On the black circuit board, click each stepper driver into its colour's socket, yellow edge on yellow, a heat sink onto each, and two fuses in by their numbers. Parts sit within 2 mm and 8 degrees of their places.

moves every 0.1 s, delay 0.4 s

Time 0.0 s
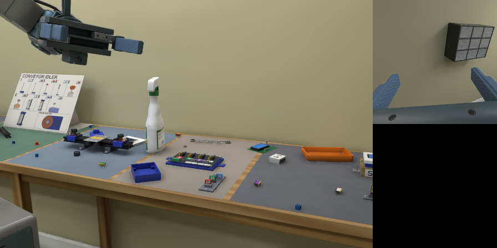C513 R471499383561507421423483439110e368449394

hold
B505500501
B517500505
B533500509
B546501514
B554501516
B555501516
B550501513
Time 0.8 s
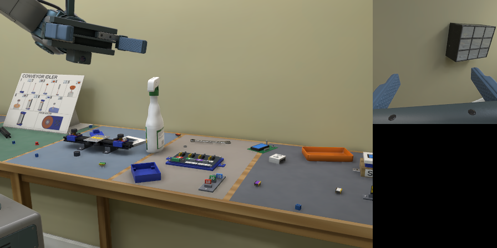C513 R474499389562507422424483438110e372449399

B539500511
B525500506
hold
hold
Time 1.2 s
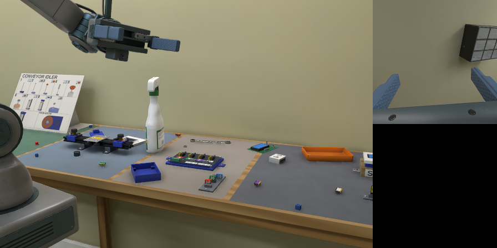C513 R488499413566507425427483434110e385449417

hold
hold
hold
hold
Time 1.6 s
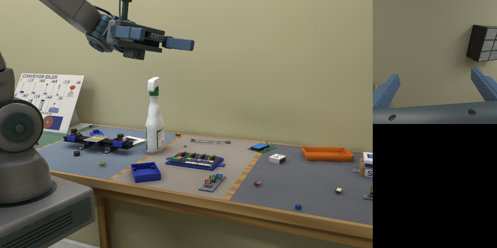C513 R492499419566507426427483434110e389449423

hold
R506502503
R514504505
R525507510501500501500
R533509513503500502496
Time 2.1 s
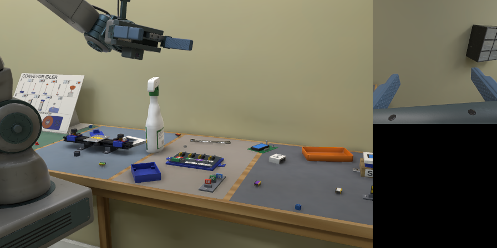C513 R492499418566507426427483433110e389449422

R542512516506499504500
R548514518509499506500
R551515519511498507500
R552516520512498508496
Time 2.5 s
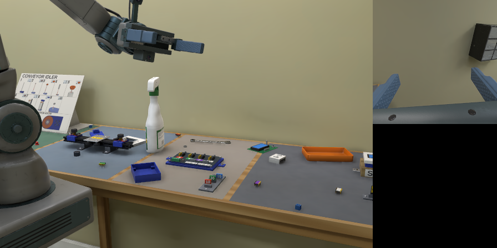C513 R501501422566509426427483433106e398447430

R551517519512498509500
R551518520512497509500
R550519520512497509500
R550520519512497509495
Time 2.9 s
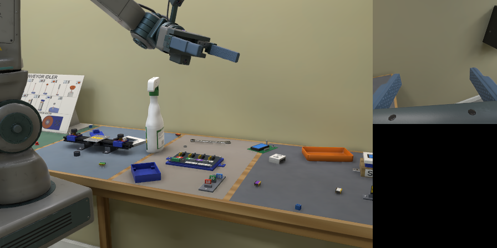C513 R522508430565527429430486430102e414447443

R550521519512497510500
R550522519512497510500
R549524518512497509500
R548526518512497509497
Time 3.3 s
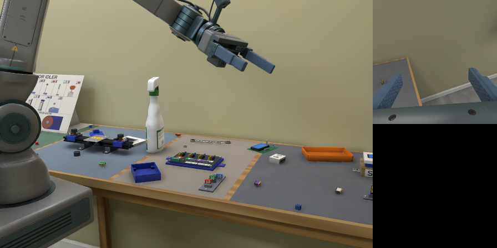C513 R543516438562547437434489426097e430452454

R546527518512497510500
R545529517512496510500
R543533516511496510500
R541536515511496510495
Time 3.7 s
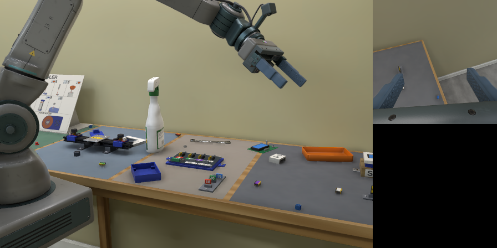C513 R564526446557565449437493422094e449461459

R538540514511497510500
R533543512510497510500
R524542509508497507500
R515538506505498504496
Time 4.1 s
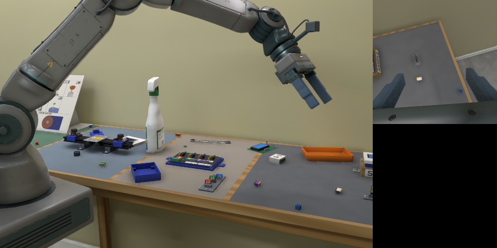C513 R583540453547580463442497419089e470477457

R507527503503499502500
R503519502
R501509500
hold
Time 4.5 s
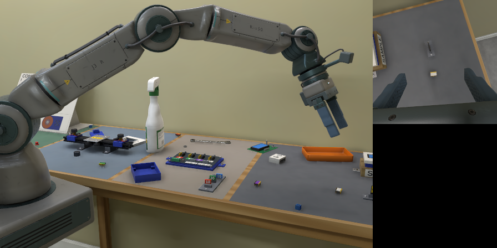C513 R593557457539588474445500416085e485496454

R500500500
hold
R500501500500500500460
R501507499500500500460
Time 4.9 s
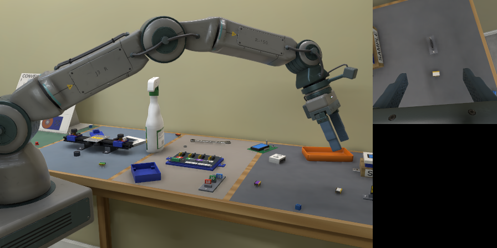C513 R594562458538589475445500416085e486499454

R503515498500500500460
R505526497
R505534497
R504540498
R503539499
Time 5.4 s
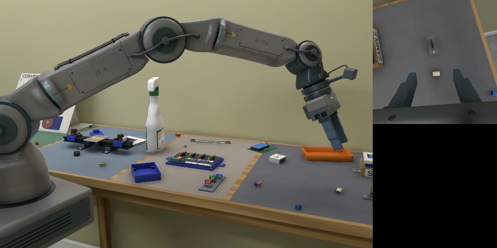C513 R595564458538589475445500416032e487500454

R501530500
R500520500
R500510500
hold
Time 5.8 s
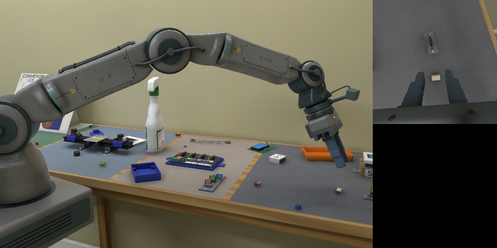C513 R597579456538589475445500416031e491508454

hold
hold
hold
R499503500
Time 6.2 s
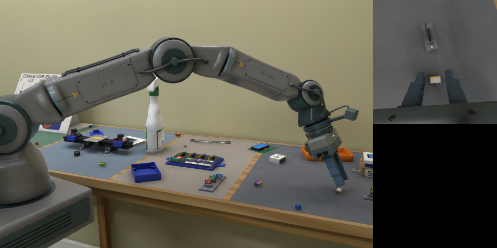C513 R597587457538589475445500416031e491510455

R499507500
R500510500
R500509500
R500506500
